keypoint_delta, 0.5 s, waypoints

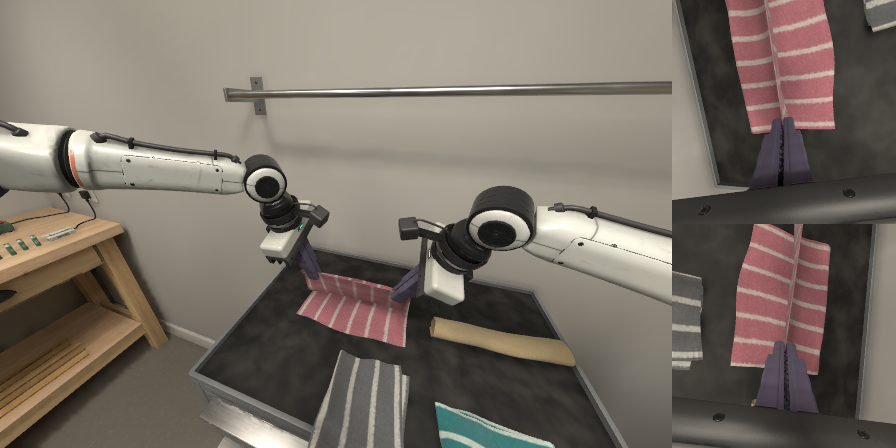R 130 346 343, -25 88 40, 32 -32 89, 2. L -51 344 408, 24 94 25, -32 32 -89, 2. Base. Head 15 28. Camera 1399, 0 47 88, 100 0 0

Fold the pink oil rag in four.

R499537494494505483497505492 L499539494491504482495504491 B500500500
